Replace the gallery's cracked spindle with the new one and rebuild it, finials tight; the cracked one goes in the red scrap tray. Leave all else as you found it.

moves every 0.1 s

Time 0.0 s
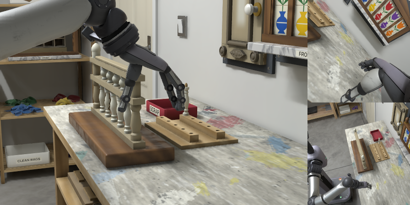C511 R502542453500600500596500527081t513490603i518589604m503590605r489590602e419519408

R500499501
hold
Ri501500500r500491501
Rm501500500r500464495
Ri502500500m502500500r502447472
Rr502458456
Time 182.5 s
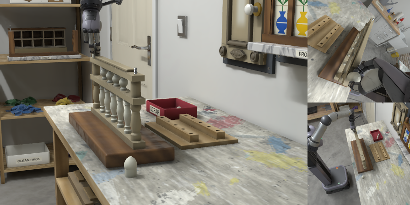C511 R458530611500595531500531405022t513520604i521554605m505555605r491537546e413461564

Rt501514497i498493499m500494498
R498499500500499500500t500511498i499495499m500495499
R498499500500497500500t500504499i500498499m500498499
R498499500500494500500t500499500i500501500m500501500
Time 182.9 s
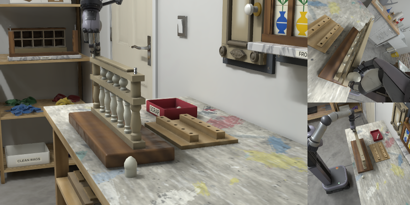C511 R458530611500595531500531405022t513520604i521555605m505555605r491537546e413461564

R499499500500484500500t500498500i500502500m500502500
R500499500500472499500t500497500i500503500m500504500
R501499500500454499500t500496500i500504500m500504500e500489485
R502499501501438500500
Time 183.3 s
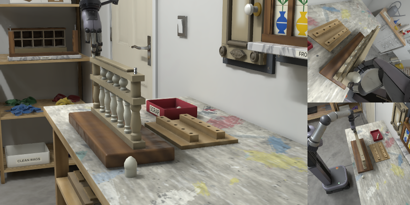C511 R458530611492595530524531408029t514517604i521558605m505559605r491537546e412459562

R502499502500426500500t499499500i500504500m500504500r500499504
R502499502500420500500t499500500i499504500e510489468
R501499503500418500500m500503500r500499504
R500499504500418500500r500499504
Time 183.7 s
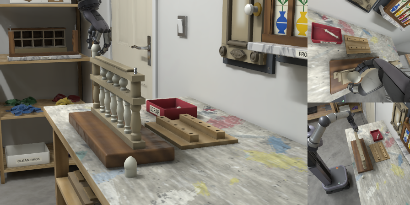C511 R458530611472595515584531455035t513515604i520563605m505563605r492536550e415456553

R500499504500418500500r500499504e525507460
R499499504501418499500r500499504e529515460
R498499504501418499500e532523462
R498499503501418499500e532530467
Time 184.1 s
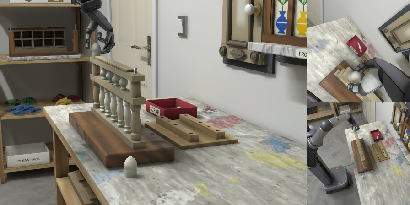C511 R458530612471595488587532538036t513515604i520563605m505564605r492534555e423459541

R497499503500418499500
R497499502500418499500
R497499501500418500500
R496500500500418500500e521539501
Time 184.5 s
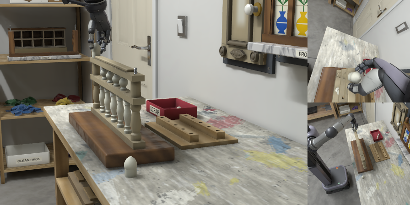C511 R458530612488595471535532588036t513515604i520563605m505564605r492534555e432470535

R496500500501418500500e517537509
R496500499501418500500e513533518
R496500499501418500500e507527523
R496499498500417500500e503522528
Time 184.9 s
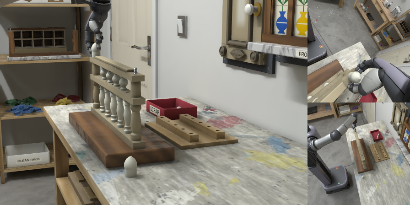C511 R458530612515595472454532583036t513515604i520563605m505564605r492534555e437481538

R496499498500417500500
R497499497500417501500
R497500497500418501500
R498500497500422501500
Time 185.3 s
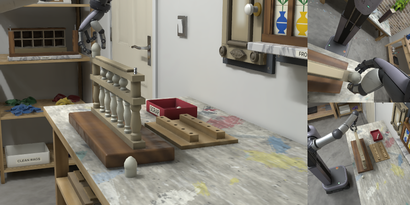C511 R458530611531595495406532515036t513515604i520563605m505564605r492534555e436485548

R498499498500443501500
R499499499500467500500
R499499500500486500500e499502503
R499499500
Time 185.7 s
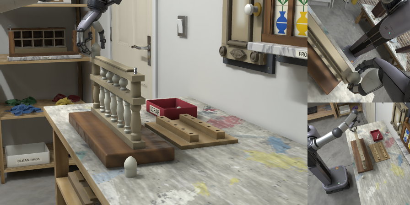C511 R458530611528595513414531459036t513515604i520563605m505564605r492534555e435485551

hold
hold
Rt500504500i500496500m500496500
R499499500500501499500t500505500
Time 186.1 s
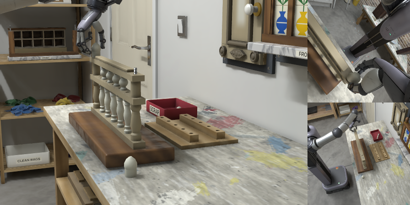C511 R458530611528595514415531458032t513517604i520561605m505562605r492534555e435485551

R499499500500502499500i500496500m500495500
R499499500500503500500t500499500i500496500m500495500
R498499500500504500500i500496500m500495500
R498499500500505500500i500496500m500495500
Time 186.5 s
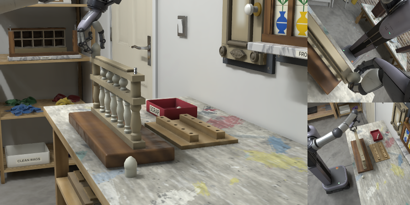C511 R458530611528595513413531461027t512517604i520557605m505556605r492534555e435485551

R499499501500508500500i500496500m500495500
R499499501500513500500i500495500m500501500
R499499501500523500500t501505500i500498500m500498499
R499500502500534500500t501515497i499495498m500493497r500500498
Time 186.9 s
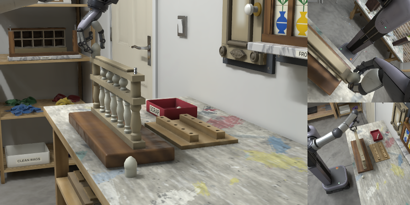C511 R458530611530595508408531476024t513518604i520555606m505555605r492534555e435485551

R500500503500551500500t502520495i498492497m500490496e505501486
R500500504500565500500i498492497r500500498
R500500504500575500500t502519495i499490497m499488496r500500498
R501499504500579500500t502522494i499489497m499486495r500500498
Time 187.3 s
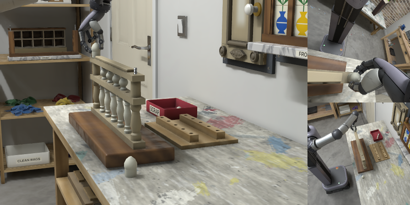C511 R457530612528595487414531539022t512520604i520554605m505555605r492534552e436484545

R502499503500581500500t502525492i498488496m499485494r500500498e501484470
R503499502500582500500t503526491i498488496r500500498
R503499501501582500500r500500498
R504500500501582500500r500500498e488469482
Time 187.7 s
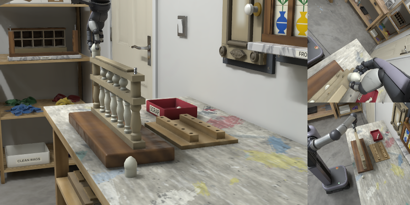C511 R458530612508595469476532592021t512521604i521553605m504555605r492534550e436478537

R503500499500582499500e484466490
R503500498500582500500m500484493r500501498
R502500498500582500500
R502500496500582500500
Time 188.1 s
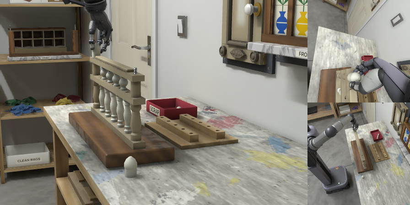C511 R458530612481595475556531577021t511521604i521553605m504555605r492535548e431467535

R501500496499582499500e469466526
R500500495499582499500i497487495r500501499
R499500494499583499500
R498500494499583499500e472487538
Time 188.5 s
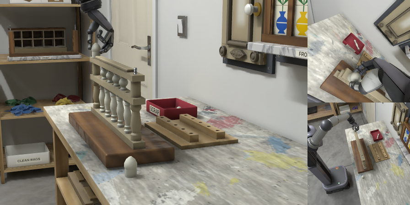C511 R459530612468595499595532505021t511521604i520554605m503555605r492536547e421457544

R497500494499583500500e476495539
R496499495499581500500e482502537
R495499496499572500500e487505532
R495499497499562500500e492508526
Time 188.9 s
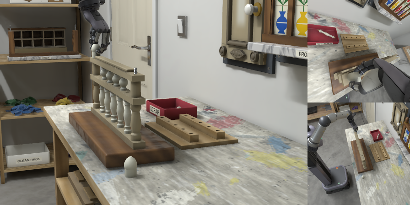C511 R459530611478595523566532432021t512521604i520554605m503555605r492536547e414456555

R495499498499553500500t503522493i498488496m501487494e495509521
R495499498499547500500t503519494i498490497m501488495e497509517
R496499499499534500500t503521493i498489496m501487494
Rt502517495i498490497m501489496
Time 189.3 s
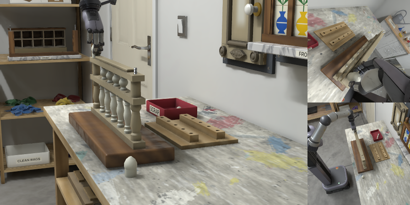C511 R458530611490595529530531410021t513520604i521554605m504555605r492536547e413459561

R497499500500508500500t502520494i498489496m500488495
Rt502517495i498490497m500489495
Rt502519495m500488495
Rt502521493i497489496m500487494
R498499500500500500500t503525491i497487495m500485493
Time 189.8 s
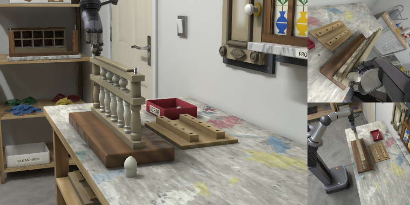C511 R458530611493595530523531408021t513520604i520554605m505554605r492536547e413460562

R498499500500505500500
R497499500500511500500
R497499500500516500500
R497499500501517500500
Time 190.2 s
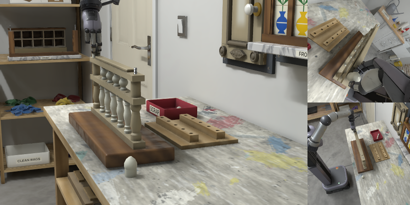C511 R458530611496595530512531406021t513520604i520554605m505554605r492536547e413460562

R498499500500513500500
Rt501518495i498490497m500489495
Ri498491497
hold
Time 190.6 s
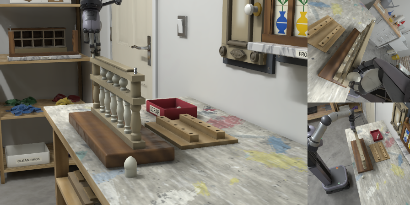C511 R458530611498595530504531405021t512520604i520554605m505554605r492536547e413461563

hold
R498499500501510499500m500489496
R497499501501519499500
R497499501500527499500
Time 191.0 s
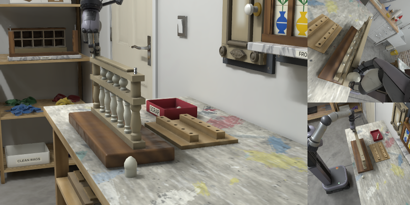C511 R458530611502595531493531405022t512520604i520554605m506555605r492536547e413461564

R497499501500529500500
R497499501500522500500
hold
hold
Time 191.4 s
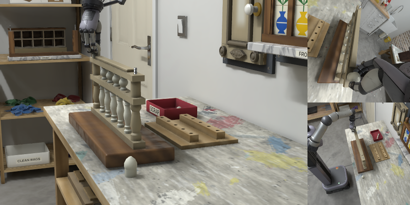C511 R458530611509595529472531409022t512520604i520554605m506555606r492536547e413463565

hold
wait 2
R499499501500498500500t501509498i499496499m499494498
R499499500500495500500t499500500i500499500m500499500
R499499500500485500500t500498500i500501500m500502500e501497495
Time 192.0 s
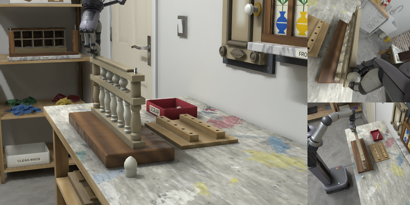C511 R458530611509595529473531409023t512519604i521554605m505555606r492536547e413463565

R500499500500473500500t500497500i500503500m501503500
R501499500501457500500t500497500i500504500m500504500
R502499501501443500500t500495500i500508500m500508500r500499502
R502500501500433500500t501498500r500498505e500485480
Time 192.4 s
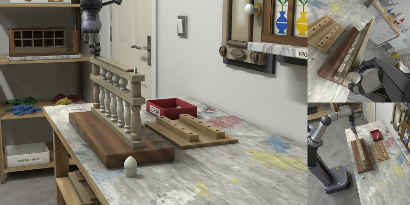C511 R458530611497595531509531406032t512515604i521559605m506560606r492536547e413460563

R502499501500429499500i499504500m500504500r500498505
R502499502500427499500r500499505
R502499502500430499500r500500504e508491471
R500499502500449500500r500500503
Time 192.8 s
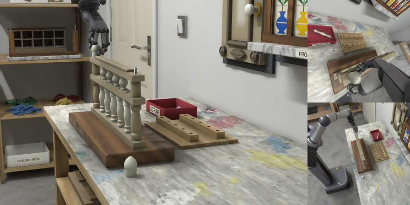C511 R458530611476595520573531439037t513514604i520563605m506564606r492534554e414456555

R499499501500470500500
hold
hold
hold
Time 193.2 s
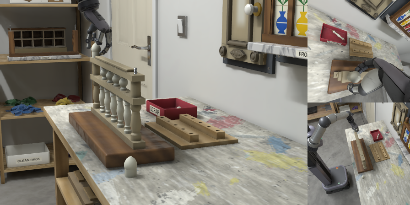C511 R458530611472595513586531460037t513514604i520563605m506564606r492534555e415456552

hold
R500499500500501500500t500504500i500496500m500495499
R501499500t500505500i500495500m500494499
R501500501500502500500t500505500i500495500m500494500
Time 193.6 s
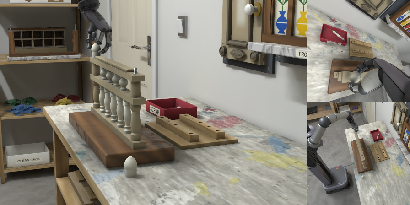C511 R459530611472595513586531460029t513518604i520560605m506559605r492534555e415456552

R500500501500503500500t500504500i500495500m500495500
R499500500500504500500t500504500i500495500m500495500
R499499500500505500500t500499500i500495500m500495500
R499499500500508500500t501505499i500497499m499497499
